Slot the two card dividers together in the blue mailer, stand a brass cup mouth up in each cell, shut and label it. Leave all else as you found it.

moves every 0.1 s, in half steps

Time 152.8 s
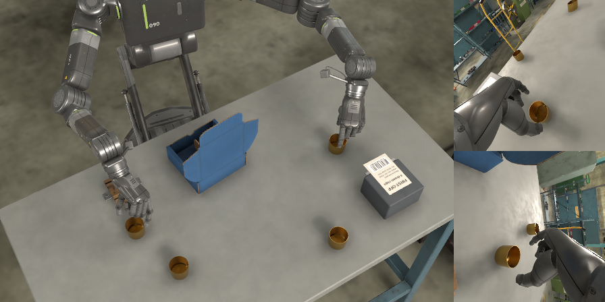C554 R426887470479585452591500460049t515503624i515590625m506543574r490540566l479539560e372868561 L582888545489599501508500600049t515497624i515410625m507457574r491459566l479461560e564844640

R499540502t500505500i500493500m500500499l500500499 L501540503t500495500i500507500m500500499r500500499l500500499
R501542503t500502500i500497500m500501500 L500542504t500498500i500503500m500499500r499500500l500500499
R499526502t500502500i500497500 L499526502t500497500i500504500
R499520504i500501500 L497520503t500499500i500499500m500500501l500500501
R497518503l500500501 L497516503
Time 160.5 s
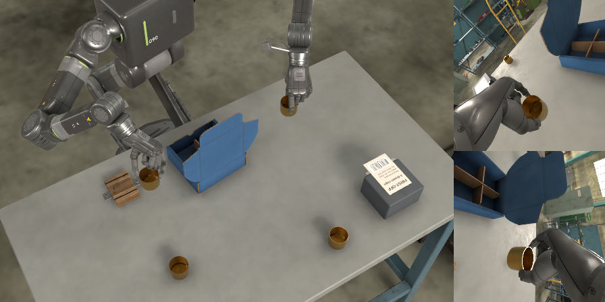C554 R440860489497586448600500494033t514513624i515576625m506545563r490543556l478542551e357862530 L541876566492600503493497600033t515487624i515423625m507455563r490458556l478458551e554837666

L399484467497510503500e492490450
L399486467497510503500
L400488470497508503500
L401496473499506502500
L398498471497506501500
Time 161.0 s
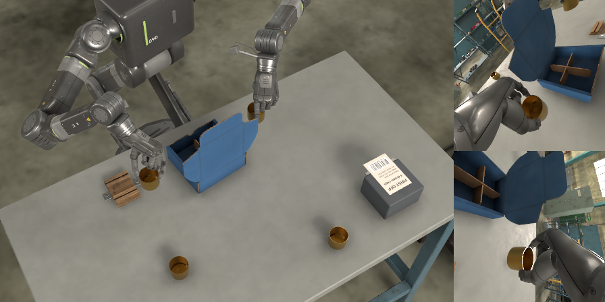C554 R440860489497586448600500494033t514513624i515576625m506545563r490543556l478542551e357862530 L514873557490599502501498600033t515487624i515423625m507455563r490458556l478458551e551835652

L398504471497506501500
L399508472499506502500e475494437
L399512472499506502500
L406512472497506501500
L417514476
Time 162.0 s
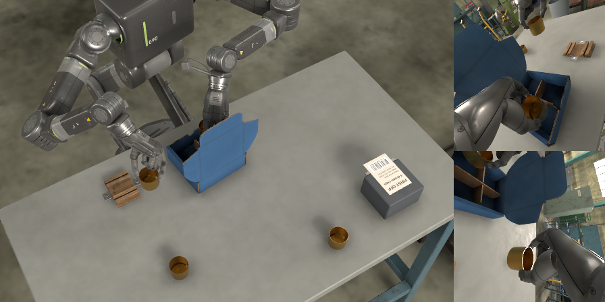C554 R440860489497586448600500494033t514513624i515576625m506545563r490543556l478542551e357862529 L479878546488599501507500600033t515487624i515423625m507455563r490458556l478458551e540836628

hold
Rt501515498
hold
L503498503
hold
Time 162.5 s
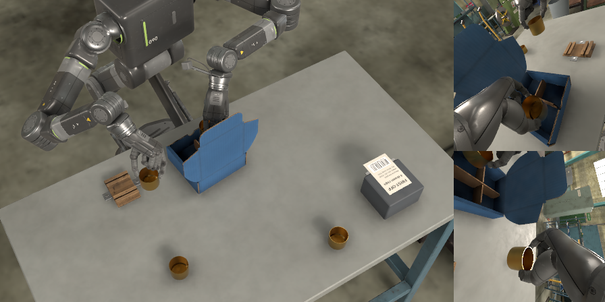C554 R440860489497586448600500494033t514513624i515576625m506545563r490543556l478542551e357862530 L479878546488599501508500600033t515487624i515423625m507455563r490458556l478458551e540836628

hold
hold
L502514505499500502500
L506532507499500504500
L506542507499500504500
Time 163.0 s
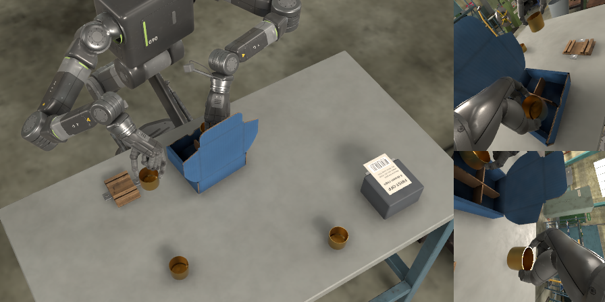C554 R440860489497586448600500494033t514513624i515576625m506545563r490543556l478542551e357862529 L480883546487599501508500600033t515487624i515423625m507455563r490458556l478458551e541839630

L502542505e502522505
L500540504e499518502
L499536502e499522502
L499536502e498520499
L499532502
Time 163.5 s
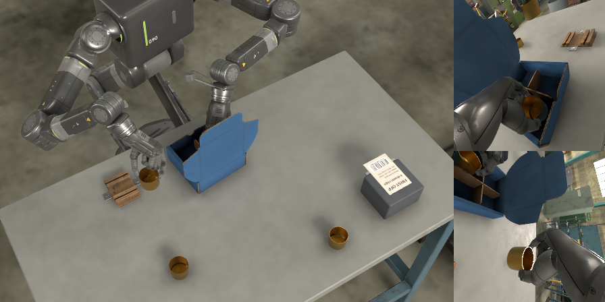C554 R440860489497586448600500494033t514513624i515576625m506545563r490543556l478542551e357862530 L480894546486599500508501600033t515487624i515423625m507455563r490458556l478458551e541845630

L501522503
L500516504
L500508504
Lt502488499i501511499r500499500
L499498502t501496500i500504500r500499500
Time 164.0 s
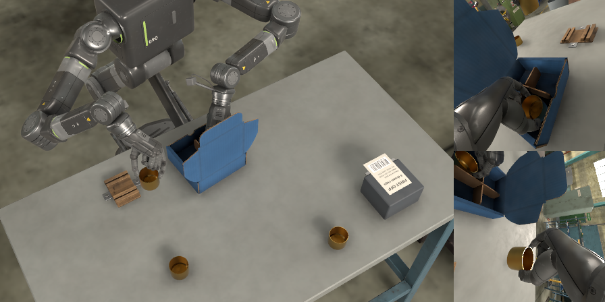C554 R440860489497586448600500494033t514513624i515576625m506545563r490543556l478542551e357862530 L480897546486599500508501600034t516487624i515422625m507455563r490457556l478458551e541847631

Lt500501500i500499500r500501500
Lt499501500i500499500r500501500
Lt499502500i500499500
Lt500502500i500498500
Lt500503500i500497500
Lt500501500i500497500m500500501r500500501l500500501
Lt500499500m500501505r500501504l500501503
Li500499500m500500506l501503504
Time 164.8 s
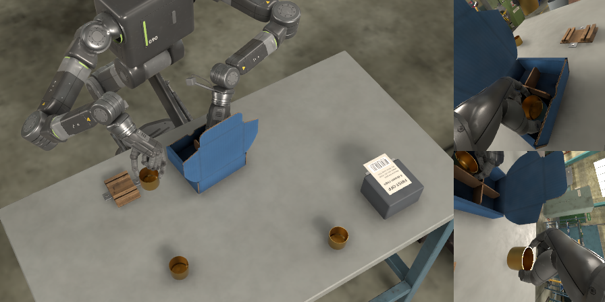C554 R440860489497586448600500494033t514513624i515576625m506545563r490543556l478542551e357862530 L480897546486599500508501600040t515491625i515418626m507456565r490458558l478459552e541847631

Lm500500506r500501507l501501504
Lm500500506r500501505
Lr500500504l500500502
L501496503m500500503r500500502l500500502
L501488503r500500502
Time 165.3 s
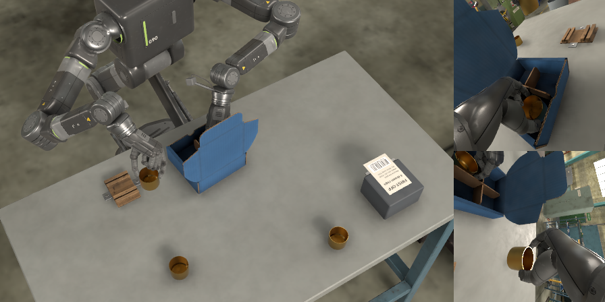C554 R440860489497586448600500494033t514513624i515576625m506545563r490543556l478542551e357862530 L480897546486599500508501600039t515490625i515417626m507456573r490460565l478460557e541847631

L501478503l500500502
L500466504
L500460504
L499452502l501500501
R502498505 L507446505t500503500i500496500
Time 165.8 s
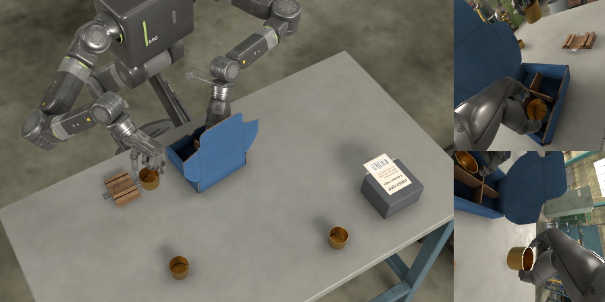C554 R440860489497586448600500494033t514513624i515576625m506545563r490543556l478542551e357862530 L480890546486599500508501600039t515490625i515417626m507456574r490460566l478460559e541843630

R512504520 L536454523t500507500i500492500
R525510540501500498500 L569464544e536480561
R542516559 L588472555l500501500e541484578
R550520571501498498500 L590472556e536486580
R554520572501498498500 L587472553e531490581
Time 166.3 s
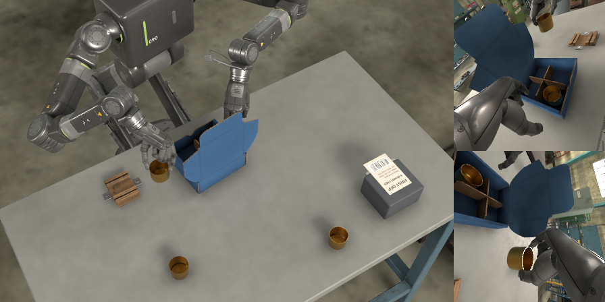C554 R446864498498586449600499494033t514513624i515576625m506545563r490543556l478542551e361865529 L494880555486599500507501600049t515497625i515410626m507456574r490460566l479461559e549838646

R557522569501498498500 L583472551e525492578
R564522561 L571476544e518498565
R571526555499498497500 L557480535e511496549
R574532541498500499500 L531490520e504496527
R574536531
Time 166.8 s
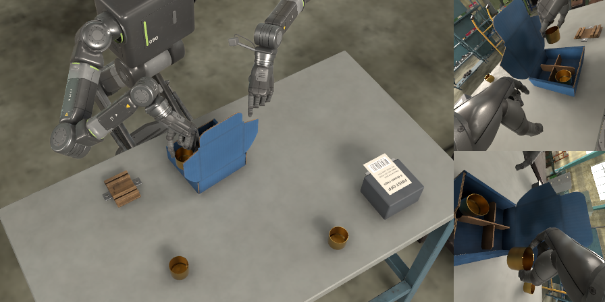C554 R465872515499586448600498496033t514513624i515576625m506545563r490543556l478542551e378873528 L513874566486599500508501600050t515497625i515410626m507456574r490460566l479461559e553837661

R564534518499504502500 L499498502
R549530506499504504500
R527514502
hold
hold
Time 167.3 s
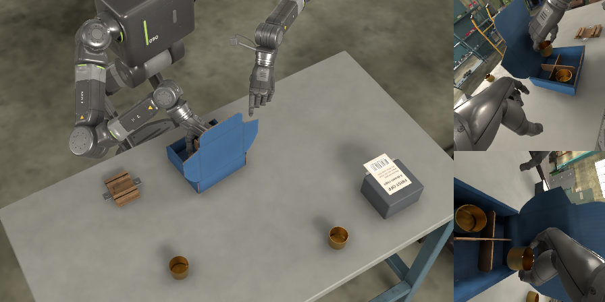C554 R476878517497585448600500493033t514513624i515576625m506545563r490543556l478542551e389876529 L513874566486599500508501600050t515497625i515410626m507456574r490460566l479461559e553836662

hold
hold
R500498500
hold
L498498499
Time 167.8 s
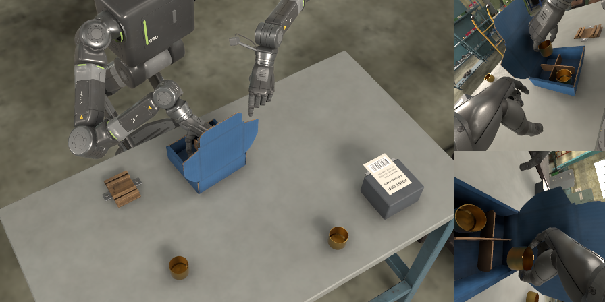C554 R476878516497585448600500493033t514513624i515576625m506545563r490543556l478542551e389876529 L513874566486599500508501600050t515497625i515410626m507456574r490460566l479461559e553836662

hold
hold
hold
R497514501501500498500
R497532503503500497500
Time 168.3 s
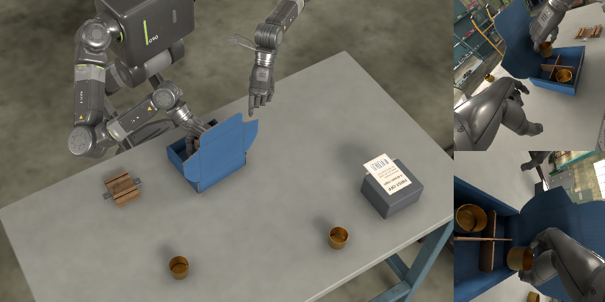C554 R475880516497586448600499493033t514513624i515576625m506545563r490543556l478542551e388877529 L513874566486599500508501600050t515497625i515410626m507456574r490460566l479461559e553836661

R497544503
R499542502
R499542502
R499540502
R499536502
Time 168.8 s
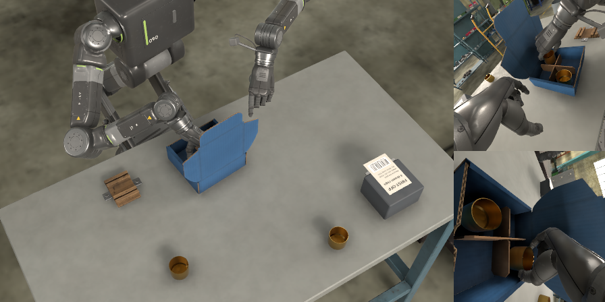C554 R475892517498586449600499493033t514513624i515576625m506545563r490543556l478542551e383882532 L513874566486599500508501600050t515497625i515410626m507456574r490460566l479461559e553836661

R499530502
R499524502
R497518501
hold
R499500502t501511499i502488498
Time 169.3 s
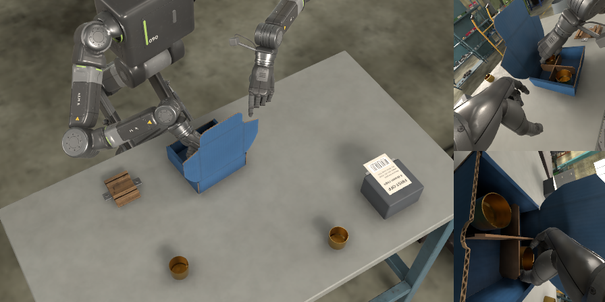C554 R475897517498586449600499493033t514513624i515576625m506545563r490543556l478542551e381884534 L513874566486599500508501600050t515497625i515410626m507456574r490460566l479461559e553836661

R499498502t500504500i500496500
Rt500499500i500501500
Rt500499500i500501500
Rt500498500i500502500
Rt500498500i500502500
Rt500498500i500502500
Rt500498500
Rt500498500
Rt500498500
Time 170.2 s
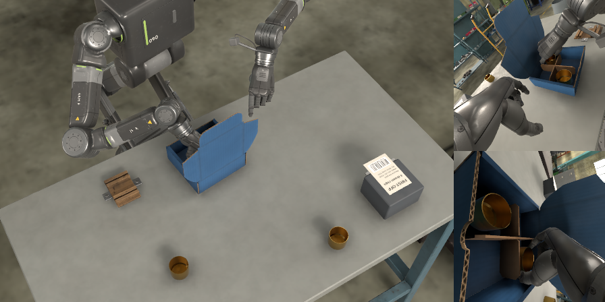C554 R475897517498586449600499493038t514509624i515581625m506545563r490543556l478542551e381884534 L513874566486599500508501600050t515497625i515410626m507456574r490460566l479461559e553836661

hold
Rt500498500
hold
R499496502 L503500503
R499488502 L522502504499494502500
R499478502t500499499 L546504503499486502500
R499466502 L571506504499478504500
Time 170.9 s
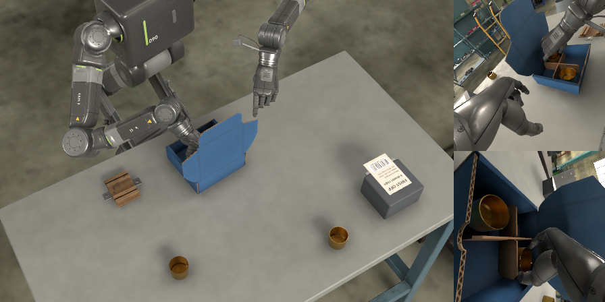C554 R475895516498586449600499493040t514508624i515581625m506545563r490543556l478542551e382883534 L518875566485599499503501600050t515497625i515410626m507456574r490460566l479461559e554837663

R499460502 L586508505499474504500
R499452502t500502501i500502500m500499504r500499502l500499502 L593510508497472503500
R493444502t500500501i500504500m500499505r500500503l501498503 L591510507497470503500
R466432500t500494501i500509500m500499507r500500504l501498505 L592510506499470504500
R432424497t500494500i500508500m500500506r500499504l500500504 L593510504499472504500e502500518
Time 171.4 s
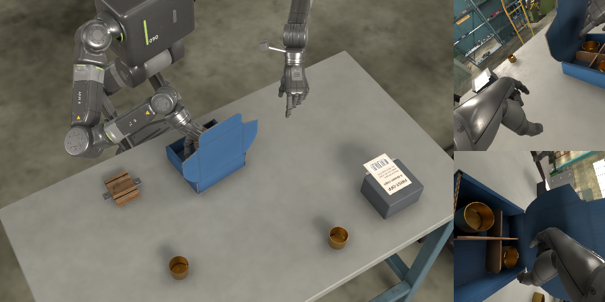C554 R474884517498586449600498494041t514508624i515584625m506544567r490543558l479540553e383878530 L539878567483598494480502598050t515497625i515410626m507456574r490460566l479461559e554840671

R415422497m500500505r500500504l500500502 L592510506499472504500
R413422498t501499500m500500503r500497504l500500502 L590508507499472504500
R413420497r500498504 L577506506497476501500
R413420497m500500501l500500502 L561506504497480501500
R415420497 L533502502
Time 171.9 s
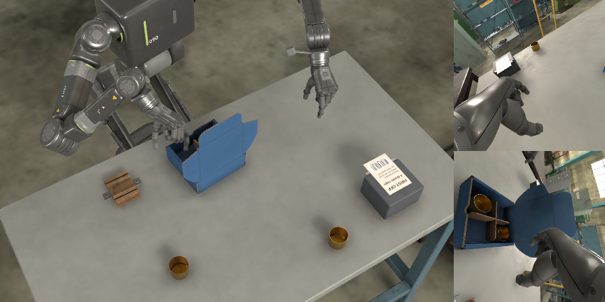C554 R451861515498586449600498494049t515503625i515590625m506544574r490540565l478539558e368866527 L563881568481597488456503590050t515497625i515410626m507456574r490460566l479461559e555841674

R418424496
R428434498l501500501 L497498501
R445448498
R468470500
hold
